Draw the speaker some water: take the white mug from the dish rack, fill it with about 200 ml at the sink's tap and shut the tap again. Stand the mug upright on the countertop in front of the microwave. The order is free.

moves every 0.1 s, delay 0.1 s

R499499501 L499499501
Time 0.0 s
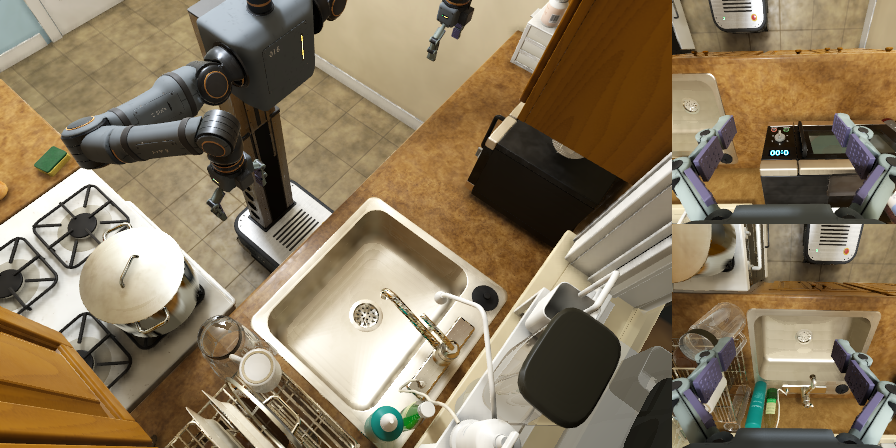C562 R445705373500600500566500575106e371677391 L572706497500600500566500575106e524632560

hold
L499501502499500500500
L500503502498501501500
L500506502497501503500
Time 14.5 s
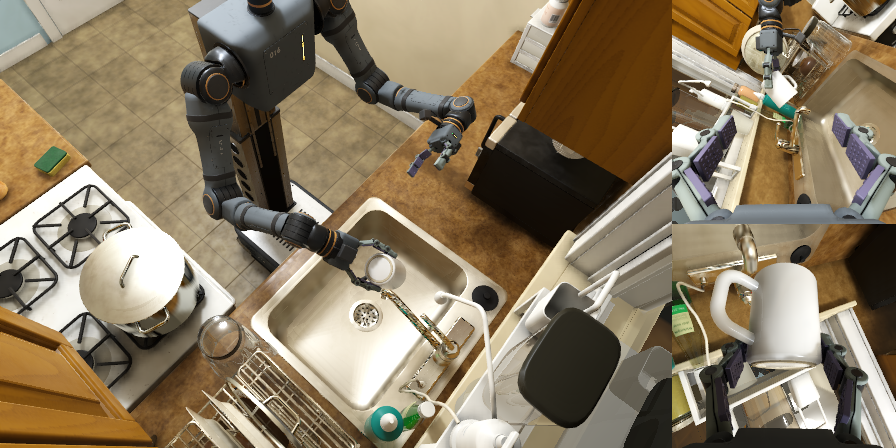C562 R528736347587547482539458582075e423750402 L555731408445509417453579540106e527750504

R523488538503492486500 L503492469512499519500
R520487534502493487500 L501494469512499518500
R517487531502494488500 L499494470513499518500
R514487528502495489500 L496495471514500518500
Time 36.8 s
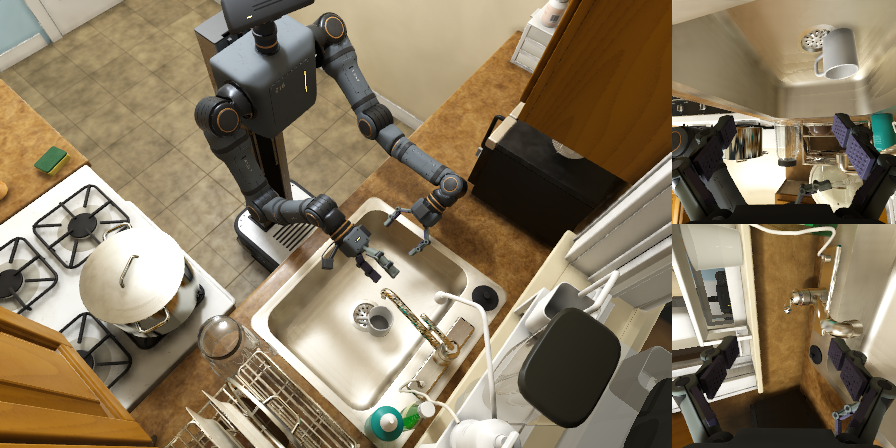C562 R529749344570536439473593524101e443783416 L545792391435562455557501418106e528759478

R514508488500500500460
R524513480500500500460
R530517474499500500460
R533519471499500500460
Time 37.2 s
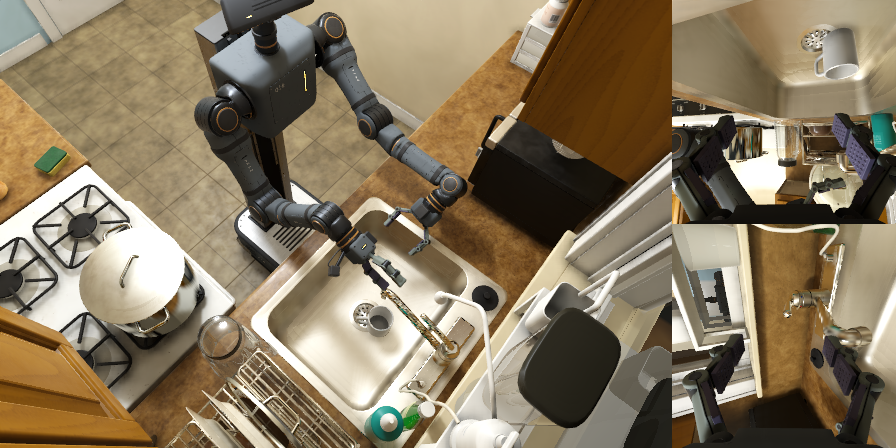C562 R536753338570536439473593524078e447781415 L545792391435562455557500418106e528759478

R534519471500500500460
R532518472
R530517475
R525515479
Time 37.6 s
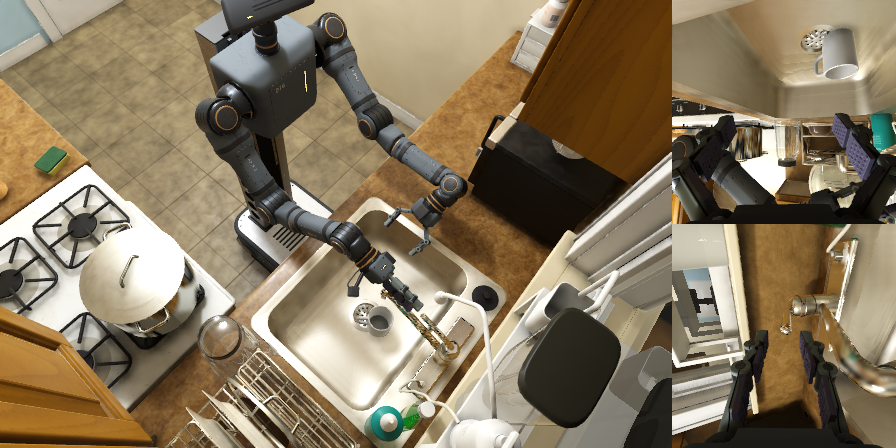C562 R547760328570537439472593524038e453776411 L545792390435562455557500418106e528759478

R520512484
R512506490
hold
R501499500
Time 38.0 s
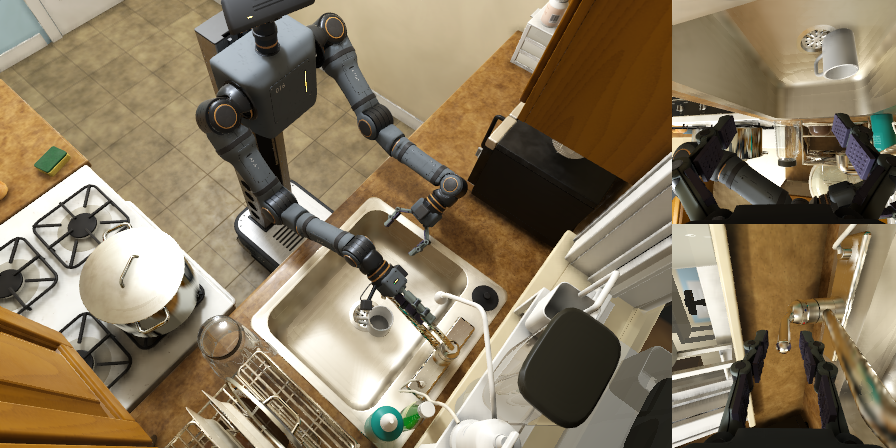C562 R553763323570537439472593524038e456772409 L545792390435562455557501418106e528759478

hold
hold
R499499501499500499462
hold
R499499501500500500500
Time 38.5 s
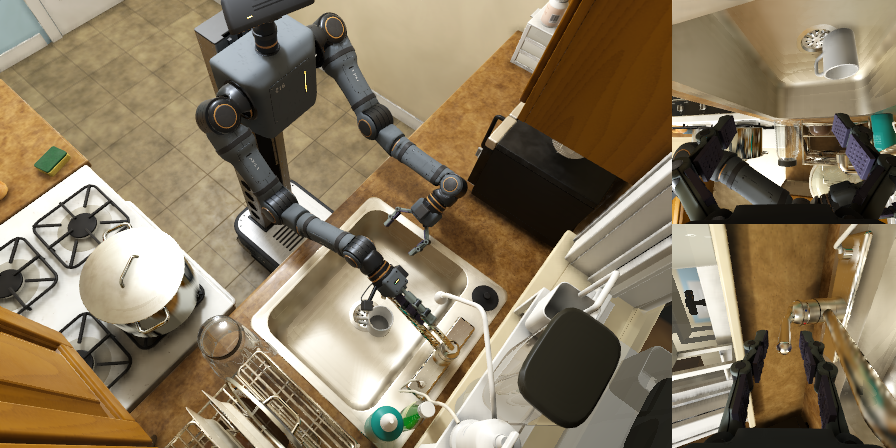C562 R553763323570536439473593524037e456772409 L545792390435562455557501418106e528759478

hold
hold
hold
hold
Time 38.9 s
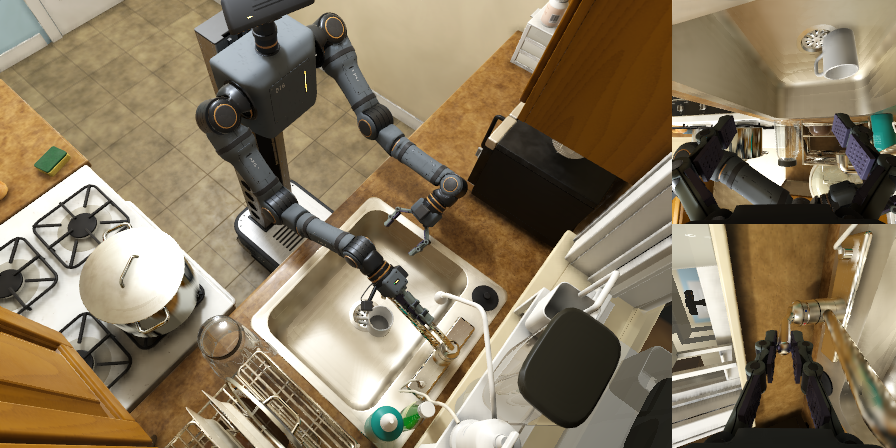C562 R553763323570537439472593524016e456772409 L545792390435562455557500418106e528759478

hold
R502494499503500503500
R505490497506500507500
R508486494509500510500
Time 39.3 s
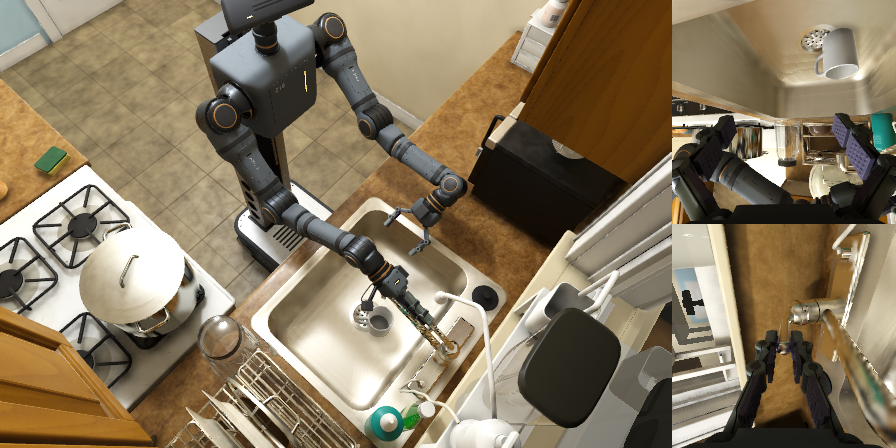C562 R553762323569542440469591528016e458769407 L545792391435562455557500418106e528759478

R508485493509500510500
R506488496506500507500
R503492498
hold
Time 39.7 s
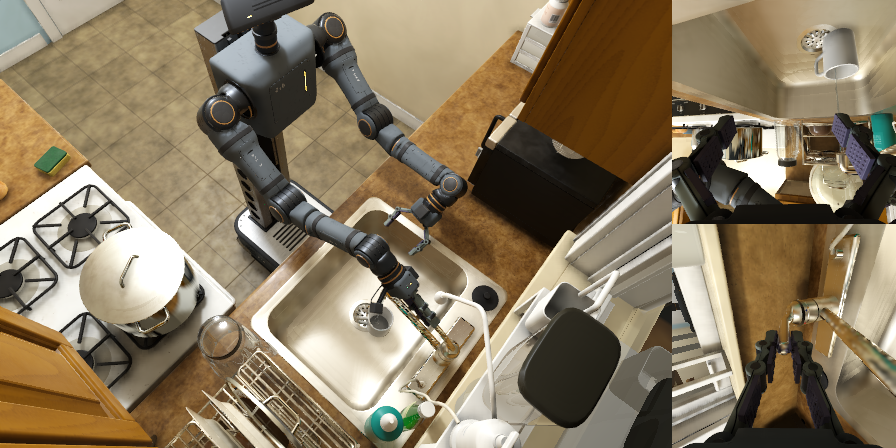C562 R556759321563555445459583536015e464759403 L545792390435562455557501418106e528759478

R499497501498500498500
hold
hold
hold
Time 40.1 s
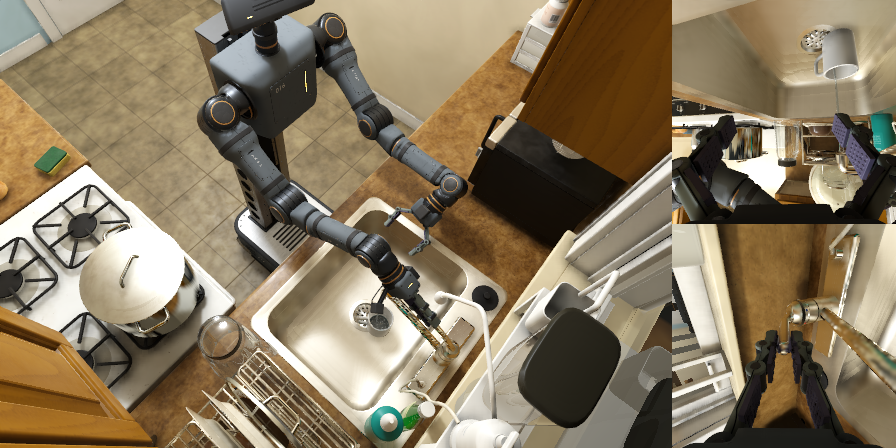C562 R556759321563555445459584536016e464759403 L545792390435562455557501418106e528759478

hold
hold
R500497501
hold
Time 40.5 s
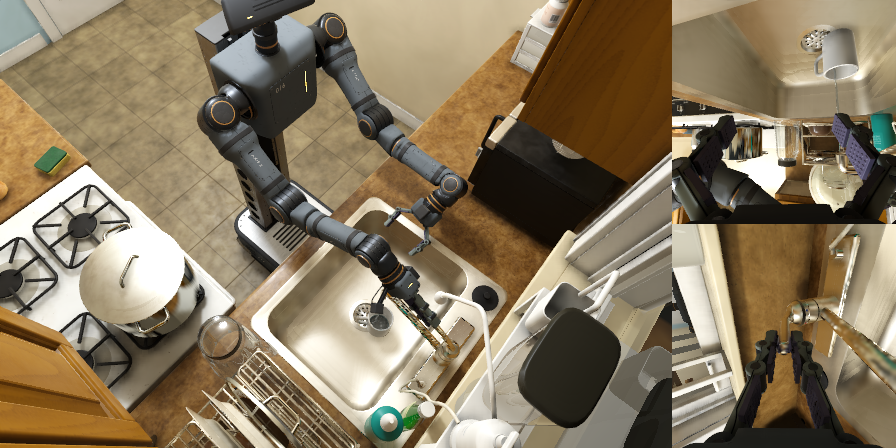C562 R556759321563555445459584536016e464759403 L545792390435562455557501418106e528759478

hold
hold
hold
hold
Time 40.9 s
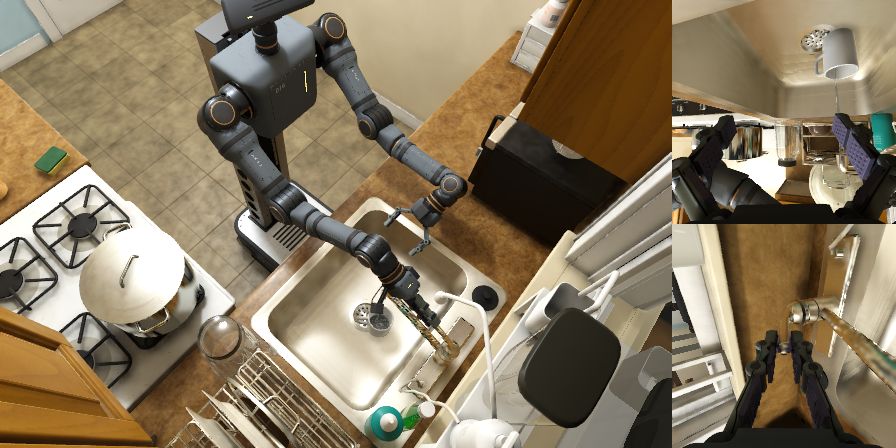C562 R556759321563555445459584536016e464759403 L545792390435562455557501418106e528759478

hold
hold
hold
hold
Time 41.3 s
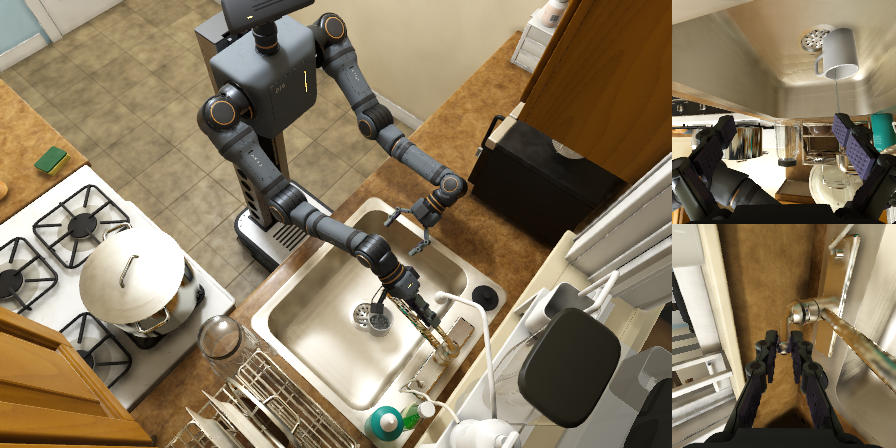C562 R556759321563555445459584536016e464759403 L545792390435562455557501418106e528759478

hold
hold
hold
hold
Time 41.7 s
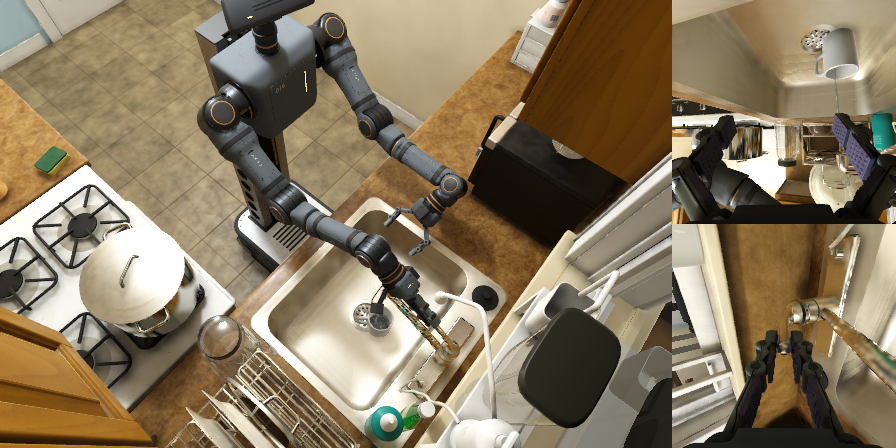C562 R556759321563555445459584536016e464759403 L545792390435562455557501418106e528759478

hold
hold
hold
hold
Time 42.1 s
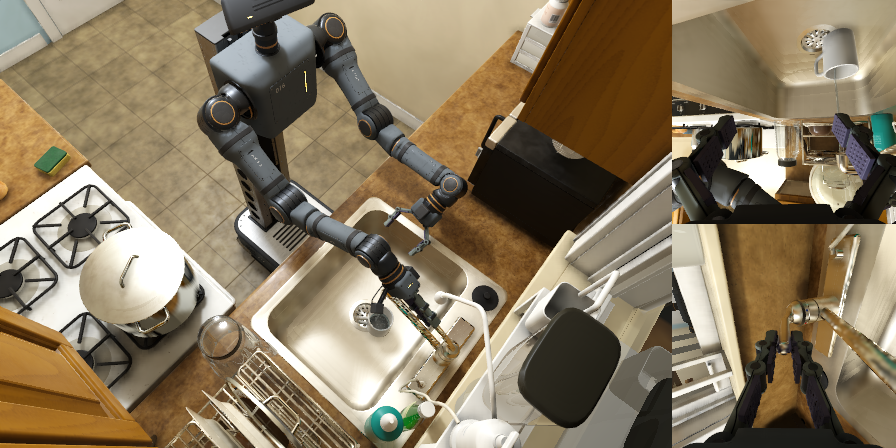C562 R556759321563555445459584536016e464759403 L545792390435562455557501418106e528759478

hold
hold
hold
hold
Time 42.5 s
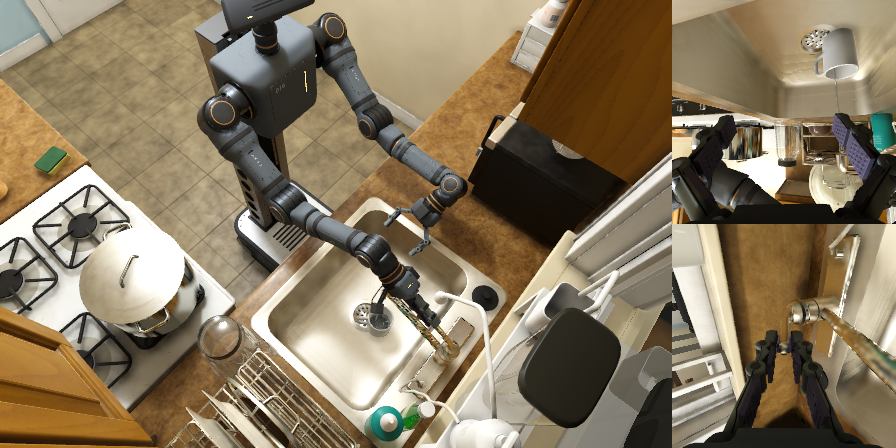C562 R556759321563555445459584536016e464759403 L545792390435562455557501418106e528759478

hold
hold
hold
hold
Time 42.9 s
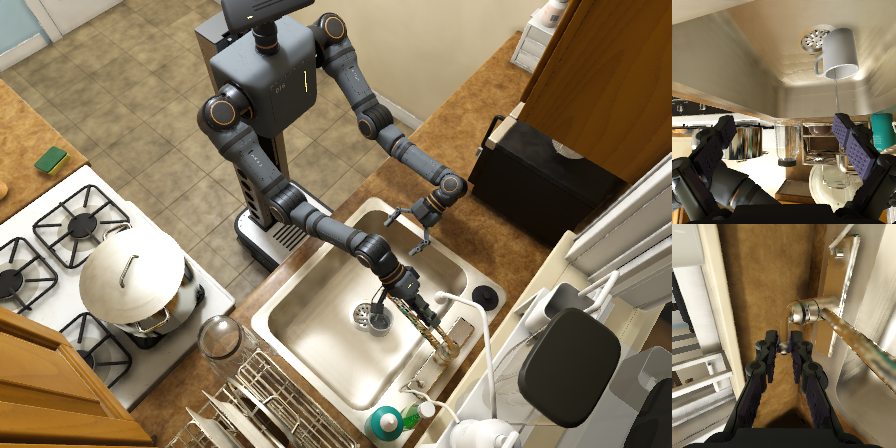C562 R556759321563555445459584536016e464759403 L545792390435562455557501418106e528759478

hold
hold
hold
hold
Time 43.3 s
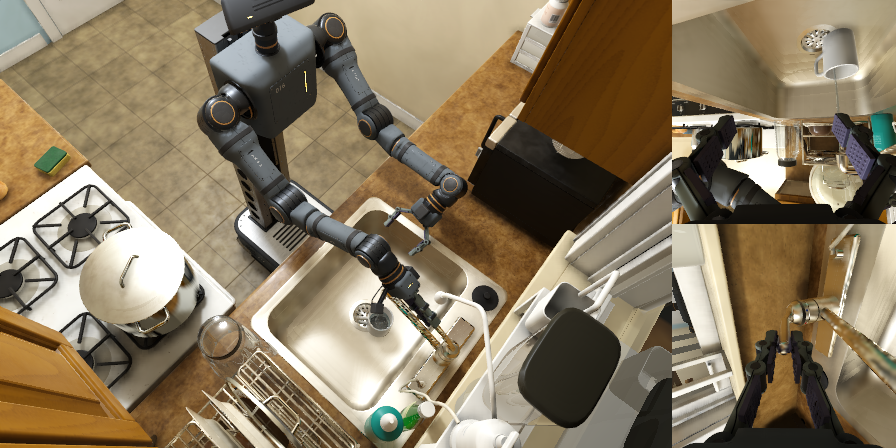C562 R556759321563555445459584536016e464759403 L545792390435562455557501418106e528759478

hold
hold
hold
hold
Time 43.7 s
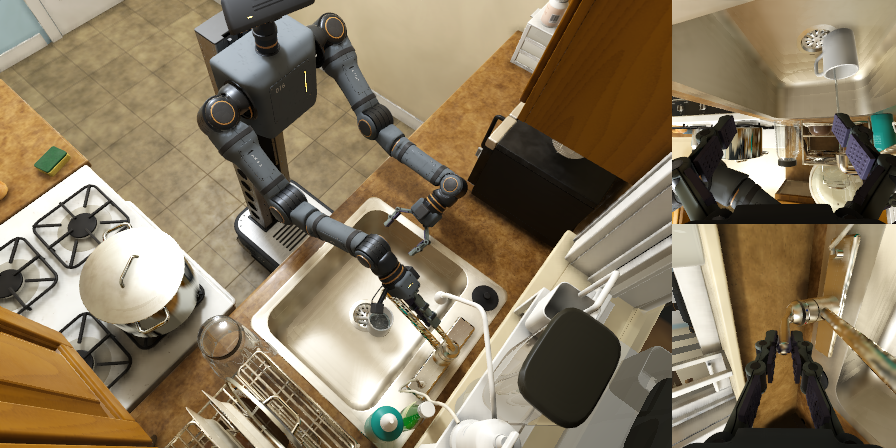C562 R556759321563555445459584536016e464759403 L545792390435562455557501418106e528759478

hold
hold
hold
hold
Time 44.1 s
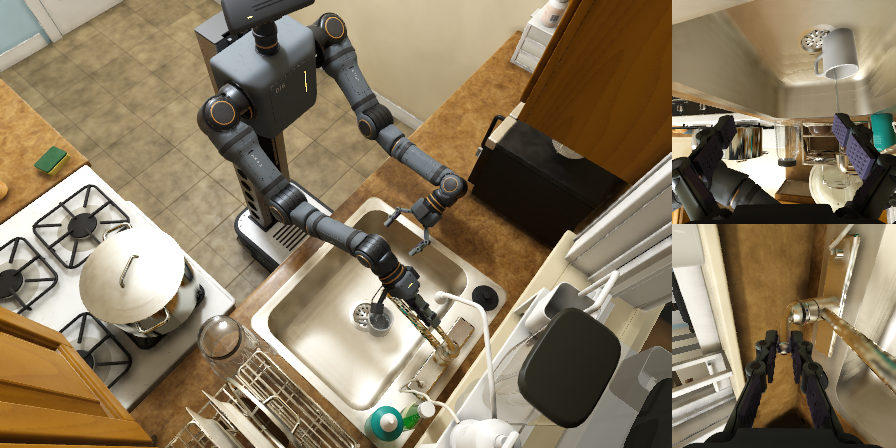C562 R556759321563555445459584536016e464759403 L545792390435562455557501418106e528759478

hold
hold
hold
hold
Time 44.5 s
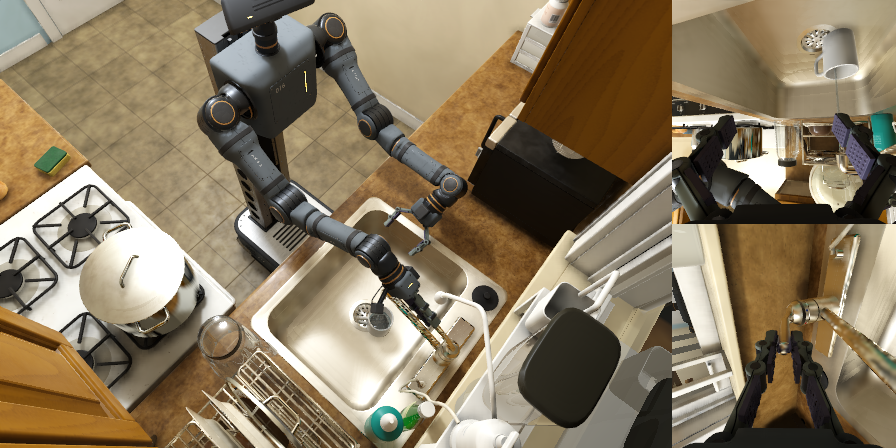C562 R556759321563555445459584536016e464759403 L545792390435562455557501418106e528759478

hold
hold
hold
hold
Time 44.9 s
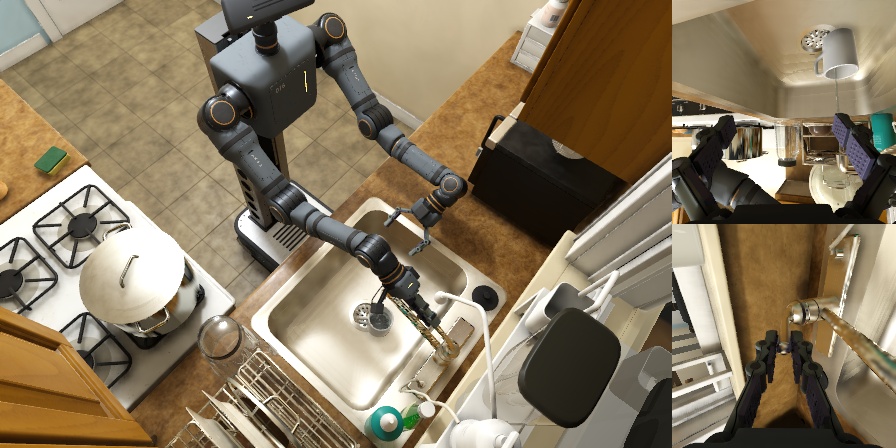C562 R556759321563555445459584536016e464759403 L545792390435562455557501418106e528759478

hold
hold
R499498502498500498500
R496502504494500494500
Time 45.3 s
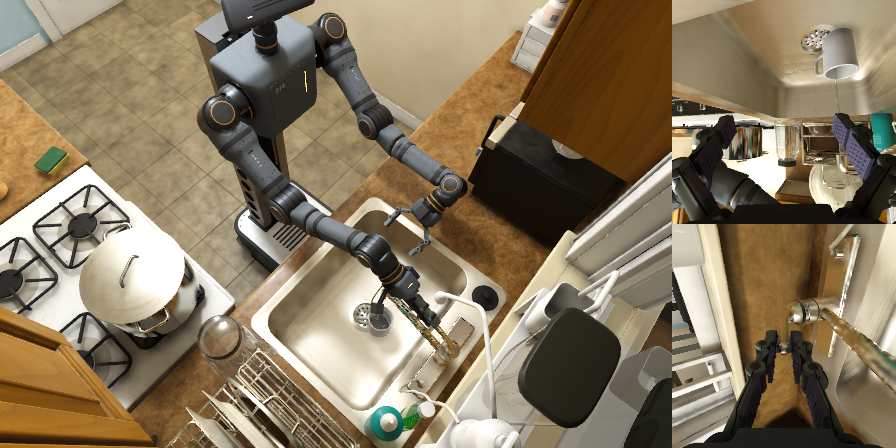C562 R556759321563555445459584536016e464759403 L545792390435562455557501418106e528759478

R493507507490500489500
R491512509487500485500
R490514509487500485500
R493510507490500489500
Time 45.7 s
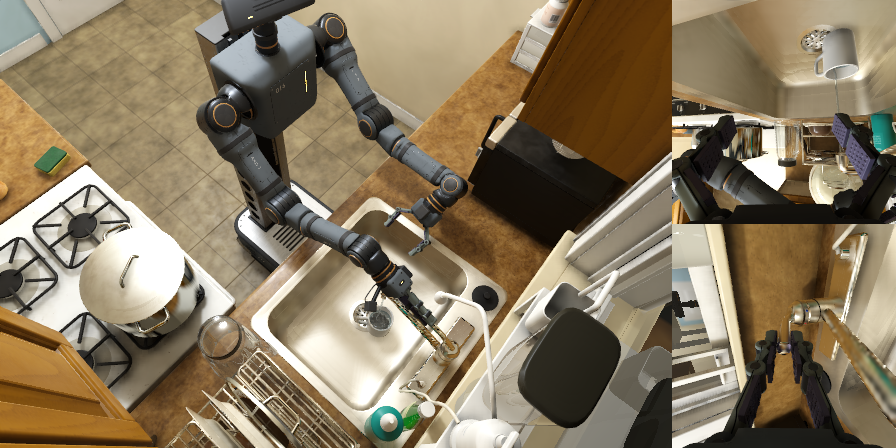C562 R553762323569539439471592526016e457771408 L545792390435562455557501418106e528759478

hold
hold
hold
hold
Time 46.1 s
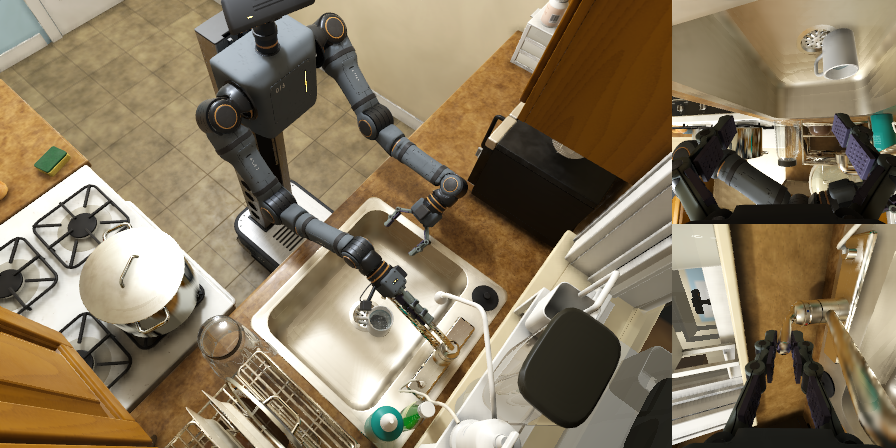C562 R553763323571533438475594522016e455773410 L545792390435562455557501418106e528759478

R498503503499500499521
hold
hold
hold
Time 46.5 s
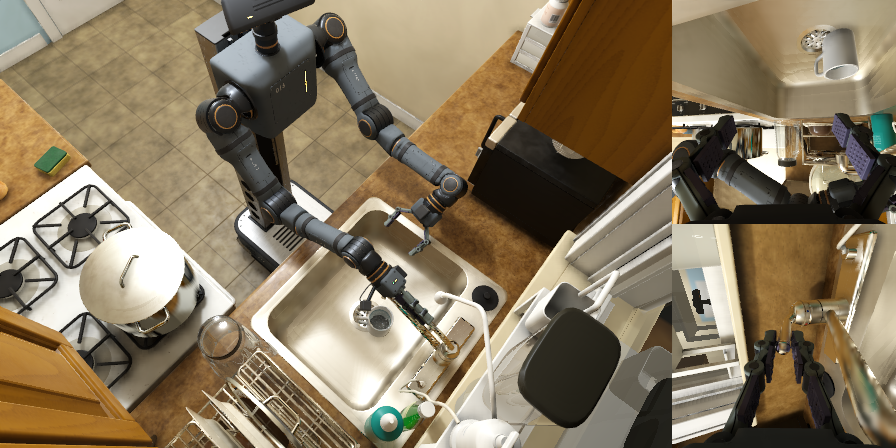C562 R552764323571532438476595521026e455774410 L545792391435562455557501418106e528759478

hold
hold
hold
hold
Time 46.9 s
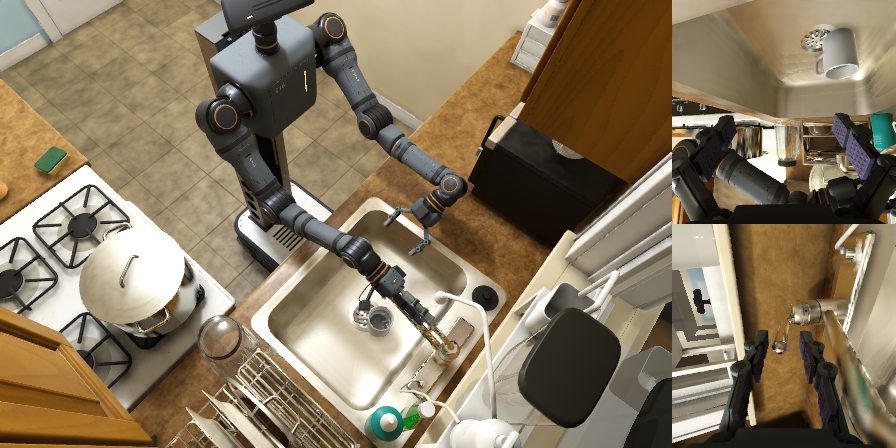C562 R552764324571532438476595521038e455774411 L545792390435562455557501418106e528759478

R500498501
R500498501501500501500
R498497502
R491493509501500502500
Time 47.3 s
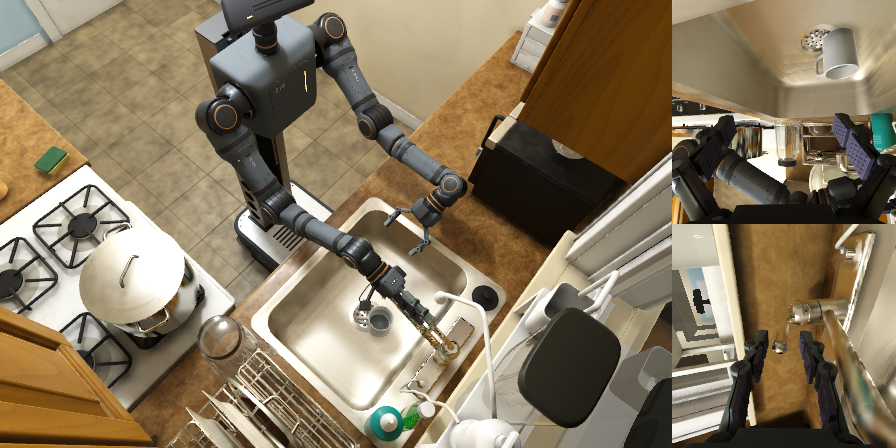C562 R552764324571533438475594522038e455774410 L545792390435562455557501418106e528759478

R481487518502500502500
R468482528503501501500
R458480536505502500500
R452483541507504498500
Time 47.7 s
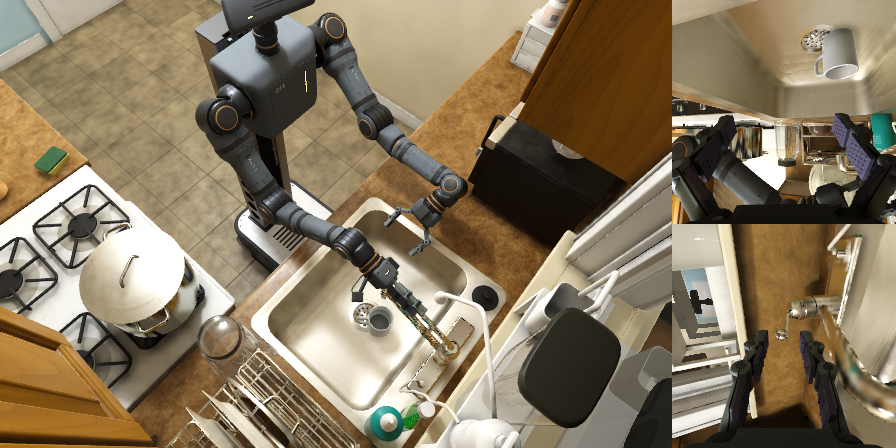C562 R544759331570536438474593525038e450779413 L545792390435562455557501418106e528759478

R450487543510506497500
R452494541513508495500
R455501537515509494500
R466511528517510493500
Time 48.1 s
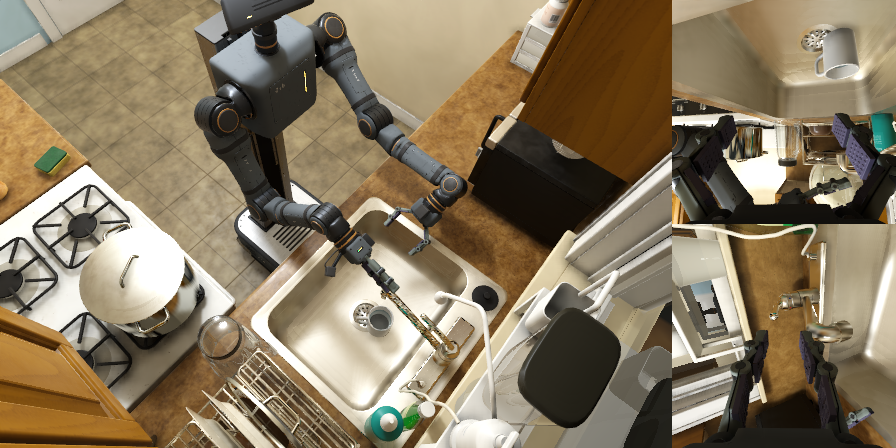C562 R527757345567540438482590539038e441786420 L545792391435562455557501418106e528759478

R477519518518511493500
R488525510519511493500
R493527506519511493500
R494528505519511492500
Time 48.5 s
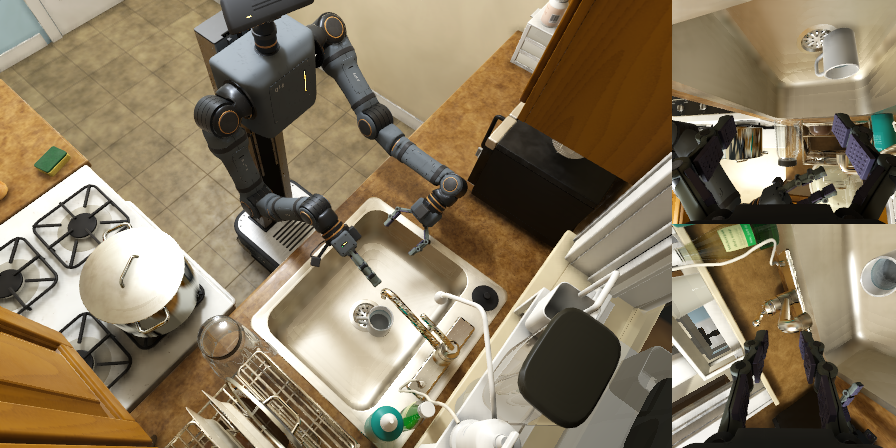C562 R521764349563548439495581559038e436789424 L545792391435562455557501418106e528759478

R494528505519512492500
R493529505519512492500
R493529504519512492500
R494529504519511492500
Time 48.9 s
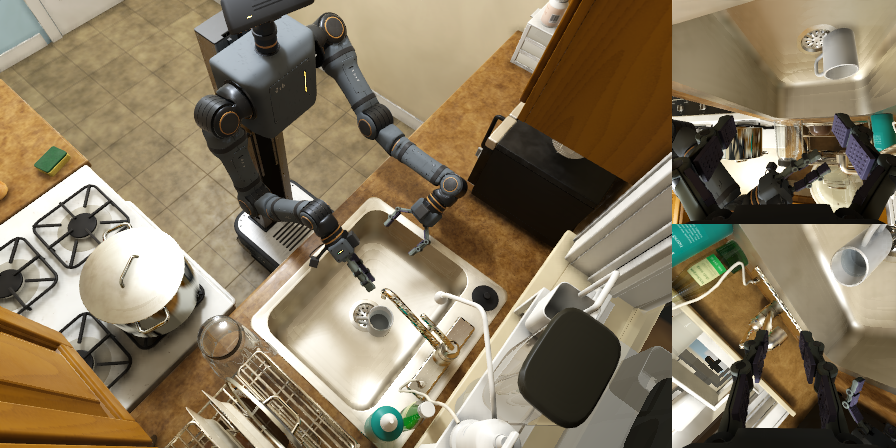C562 R519774351560555442512566575038e434790425 L545792391435562455557500418106e528759478

R495530503519511493500
R497532503519511493500
R498534502519511493500
R499536501519511492500
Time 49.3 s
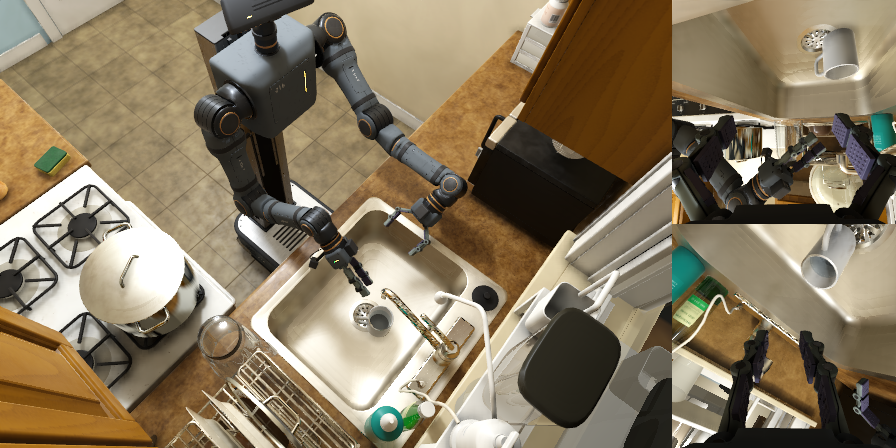C562 R518785351558563448527546585038e430790425 L545792390435562455557501418106e528759478

R499537500519511492500
R500537500519511492500
R500537500518511492500
R500536500517511492500
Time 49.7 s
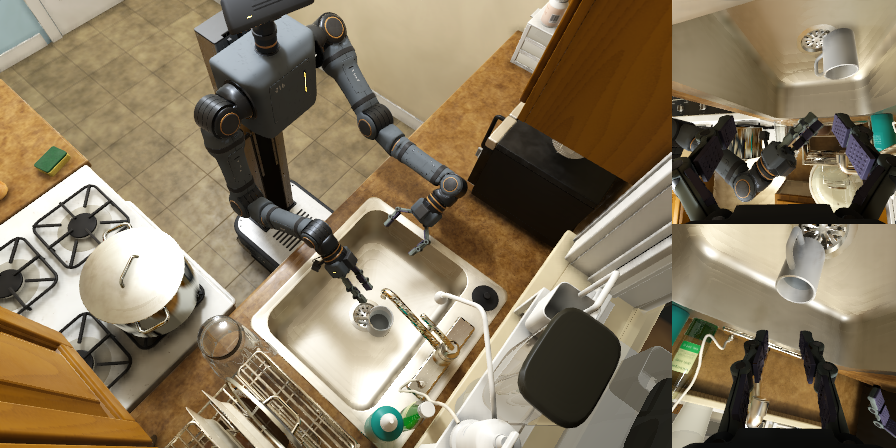C562 R518798351557568455542523588038e427791424 L545792390435562455557500418106e528759478

R500534500517510493500
R499529500515509494500
R499523500512507495500
R499514500507505497500
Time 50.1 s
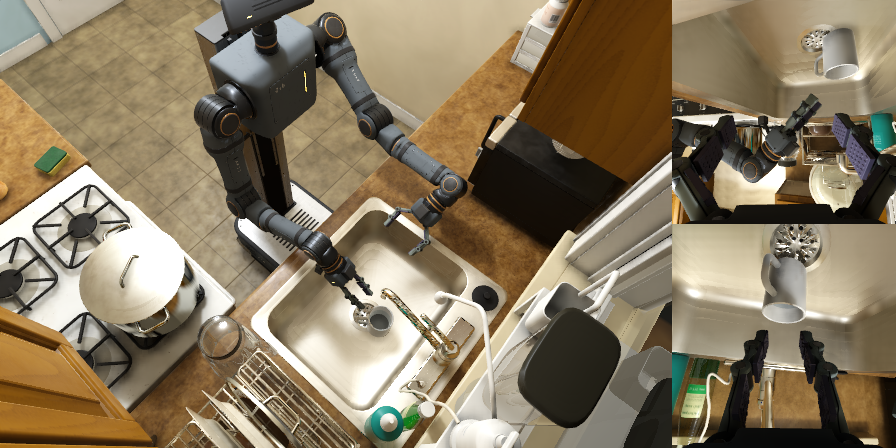C562 R518809350558572461553503585038e425790423 L545792390435562455557500418106e528759478

R500506501
hold
hold
hold
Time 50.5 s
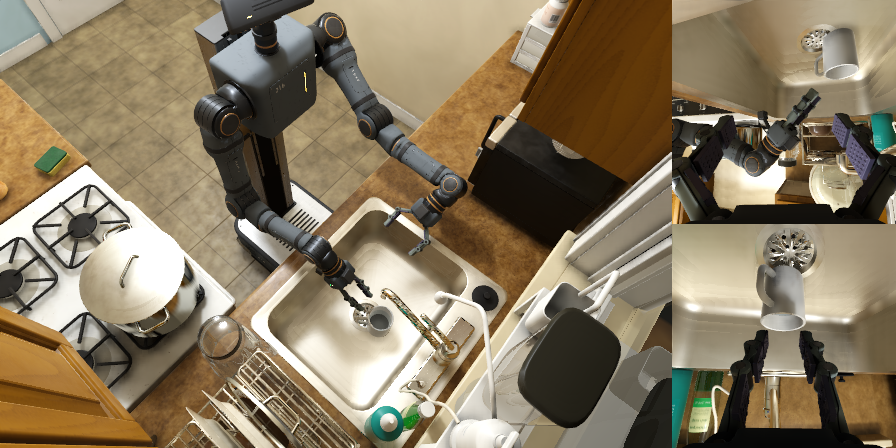C562 R518811350558572462555500584038e425790423 L545792391435562455557501418106e528759478

hold
hold
R499499501500500500540
R499499501500500500540
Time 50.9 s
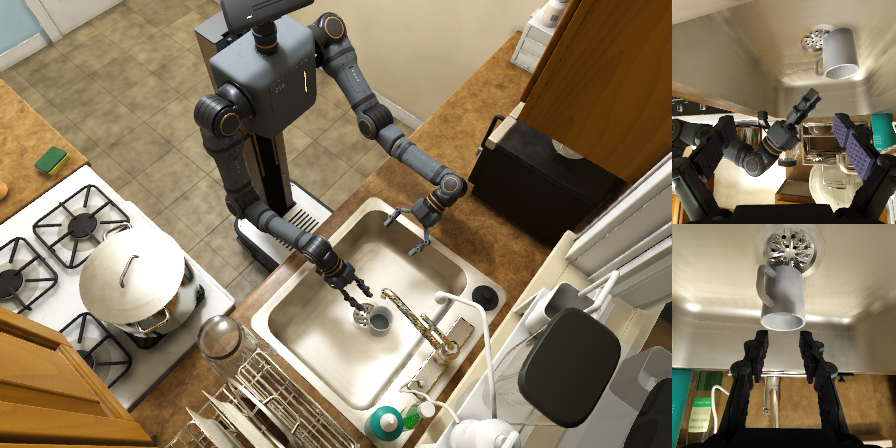C562 R518811350558572462555500584038e425790423 L545792390435562455557501418106e528759478

R499499501500500500540
R500499501500500500540
R500499501500500500540
R500498501500500500540
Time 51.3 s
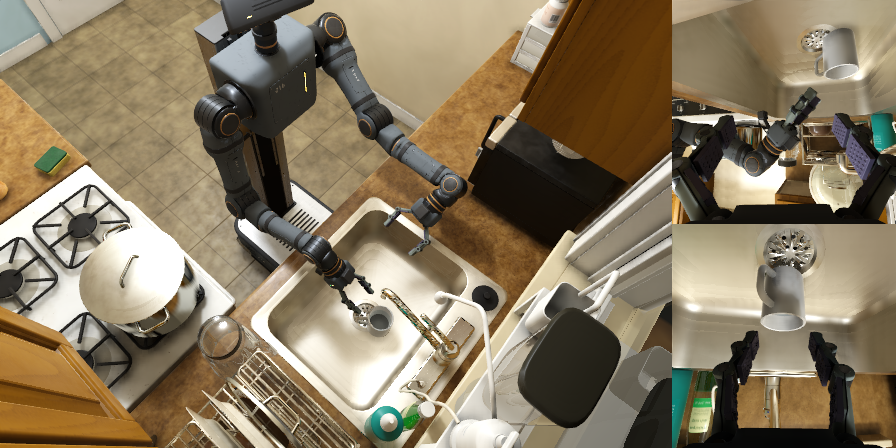C562 R518811350558572462555500584074e425790423 L545792390435562455557501418106e528759478

R500498501500500500530
hold
hold
hold
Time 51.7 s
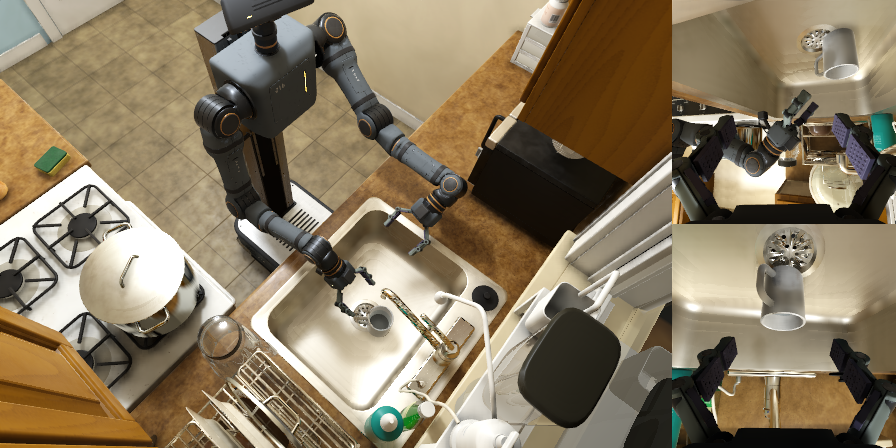C562 R518811350558572462555500584104e425790423 L545792391435562455557501418106e528759478

hold
R499499502
R501501501
R503504499
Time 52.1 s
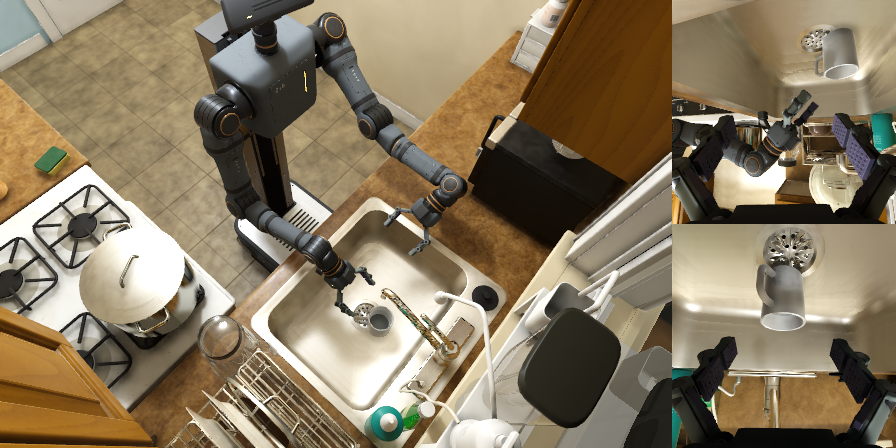C562 R518811350558572462555500584104e425790423 L545792390435562455557501418106e528759478

R508508496
R511513493
R515518491
R518522489
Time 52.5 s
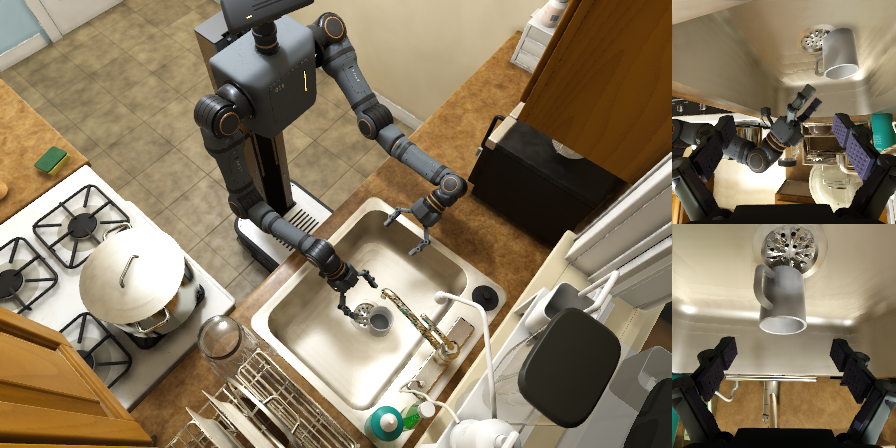C562 R522816348558572462555500584104e429790423 L545792391435562455557500418106e528759478

R520523488
R520523488
R518521489
R516519491
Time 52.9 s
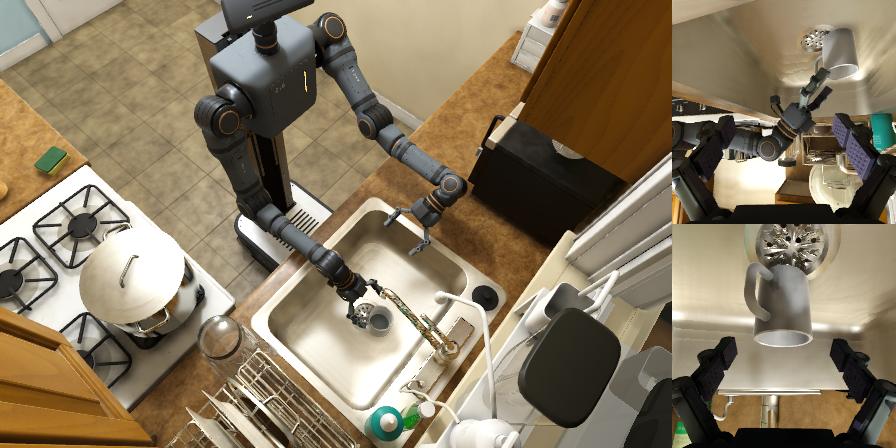C562 R529824343558572462555500584104e436788421 L545792390435562455557500418106e528759478

R513516492
R511513493
R508510495
hold
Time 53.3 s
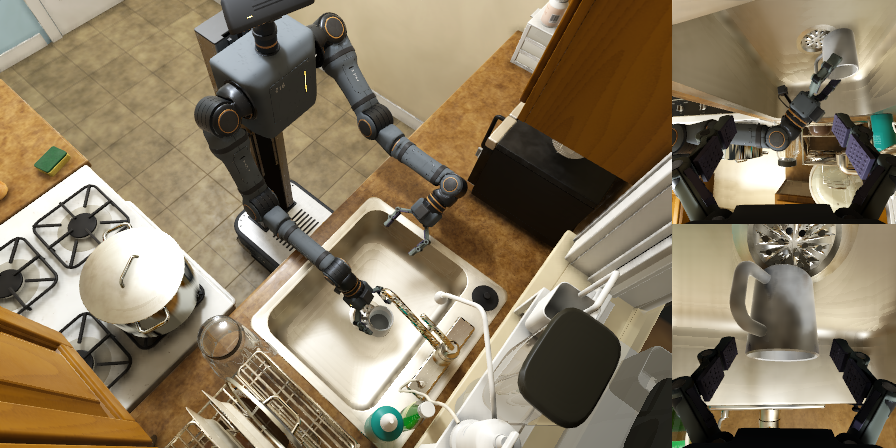C562 R533830341558572462555500584104e441785418 L545792390435562455557500418106e528759478

hold
hold
hold
R499499501500500500460
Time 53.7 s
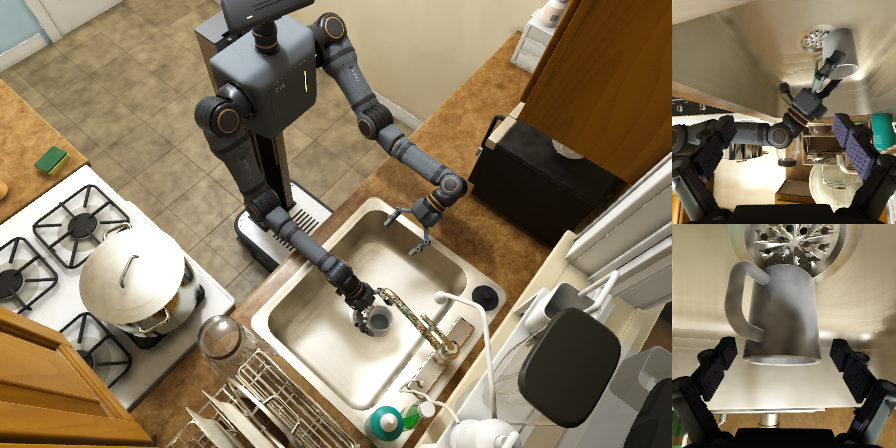C562 R534830340558572462555500584104e441785418 L545792391435562455557500418106e528759478

R500499501500500500460
R500499501500500500460
R500498501500500500460
R499498501500500500460
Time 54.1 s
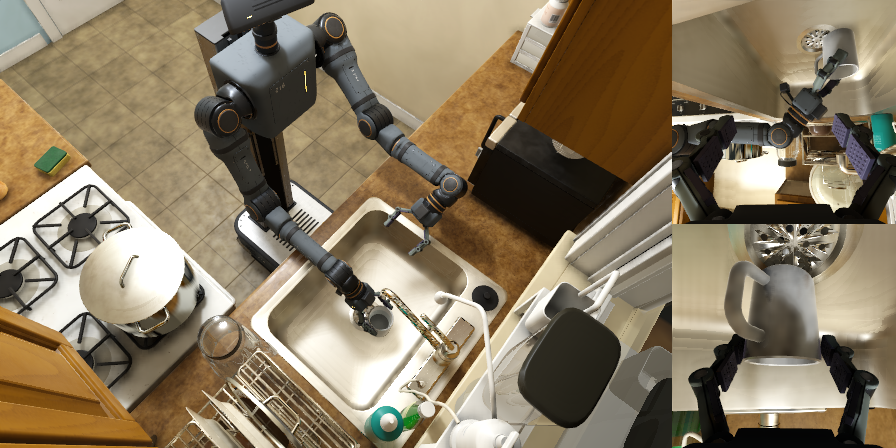C562 R534830340558572462555500584077e441785418 L545792390435562455557501418106e528759478

R499499502500500500490
R499499502500500500490
R499499502500500500490
hold
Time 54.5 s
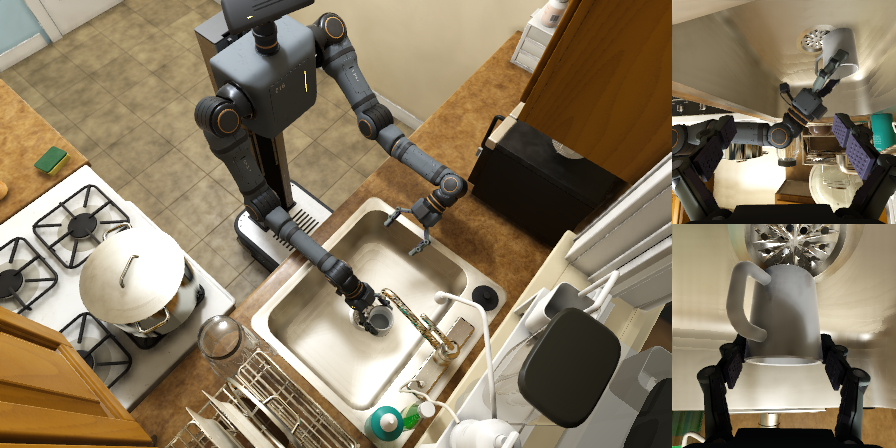C562 R534830340558572462555500584077e441785418 L545792390435562455557501418106e528759478

hold
hold
hold
R499489502
